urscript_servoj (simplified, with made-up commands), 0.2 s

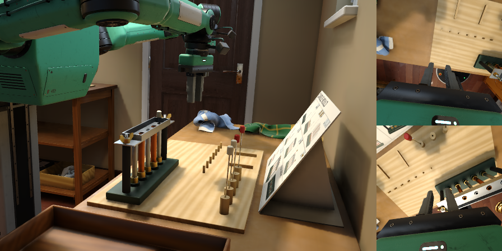R joints 100 16 -95 98 -80 87 -81, 529 26 245, -1 0 -100, -30 -95 0, 28. L joints 113 67 -101 119 -77 94 -128, 483 334 292, 0 0 -100, 1 -100 0, 27. Torso joints 644. Base. Camera 778 -922 387, -26 94 -22, 96 28 4
right: servoj([1.7516, 0.2746, -1.6521, 1.7149, -1.3985, 1.5111, -1.4067])
right: rq_move(191)
left: servoj([1.9723, 1.1649, -1.7638, 2.0716, -1.3506, 1.6463, -2.2353])
left: rq_move(193)
set_torso([0.644])
set_base([0.000, 0.000, 0.0000])

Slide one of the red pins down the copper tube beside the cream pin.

right: servoj([1.7203, 0.2250, -1.6665, 1.5187, -1.4245, 1.5138, -1.6830])
left: servoj([1.9737, 1.1656, -1.7629, 2.0724, -1.3491, 1.6474, -2.2349])
set_base([0.000, 0.000, 0.0002])
